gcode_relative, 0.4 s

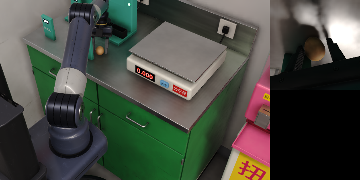R 538 272 19, -35 -22 -91, 54 -84 -1, 53. Camera -428 -644 1049, 58 42 -70, 60 -80 2

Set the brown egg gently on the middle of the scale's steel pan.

G91 G1 X0.0 Y0.6 Z0.0 A-0.1 B0.1 C0.0 S46.5
